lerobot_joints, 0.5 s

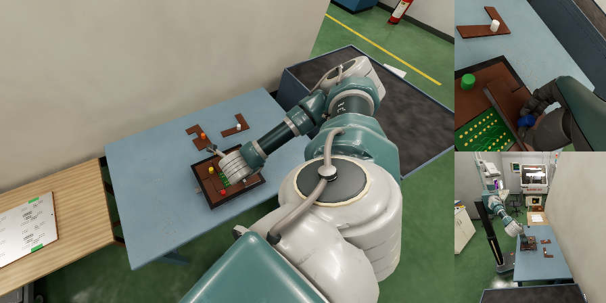R joints 55 70 -109 127 -153 90 -21, 296 -324 60, 3 5 -100, 14 -99 -5, 10, tips 15 31 124, 24 57 125, 6 55 125, -10 43 56, -22 41 51. Torso joints 878. Base. Head -44 58. Camera 102 -53 725, 38 -36 -85, -69 -72 0
{"j1.pos": 54.8, "j2.pos": 70.4, "j3.pos": -109.5, "j4.pos": 126.7, "j5.pos": -152.6, "j6.pos": 90.0, "j7.pos": -21.1, "grip.pos": 11, "thumb_x.pos": 15.0, "thumb_y.pos": 30.7, "thumb_z.pos": 123.9, "index_x.pos": 23.8, "index_y.pos": 56.7, "index_z.pos": 124.9, "middle_x.pos": 6.2, "middle_y.pos": 55.0, "middle_z.pos": 125.1, "ring_x.pos": -10.4, "ring_y.pos": 43.3, "ring_z.pos": 55.7, "little_x.pos": -21.8, "little_y.pos": 41.3, "little_z.pos": 51.2, "t1.pos": 878.0, "forward.pos": 0.0, "left.pos": 0.0, "turn_left.pos": 0.0, "pan.pos": -43.5, "tilt.pos": 58.0}

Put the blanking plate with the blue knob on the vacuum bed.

{"j1.pos": 53.8, "j2.pos": 69.1, "j3.pos": -110.1, "j4.pos": 125.2, "j5.pos": -154.3, "j6.pos": 89.5, "j7.pos": -21.3, "grip.pos": 0, "thumb_x.pos": 14.1, "thumb_y.pos": 40.7, "thumb_z.pos": 121.9, "index_x.pos": 22.8, "index_y.pos": 52.2, "index_z.pos": 123.3, "middle_x.pos": 6.1, "middle_y.pos": 48.1, "middle_z.pos": 122.1, "ring_x.pos": -10.2, "ring_y.pos": 42.8, "ring_z.pos": 55.6, "little_x.pos": -21.4, "little_y.pos": 41.3, "little_z.pos": 51.3, "t1.pos": 878.0, "forward.pos": -0.2, "left.pos": -0.1, "turn_left.pos": 0.0, "pan.pos": -43.4, "tilt.pos": 57.9}
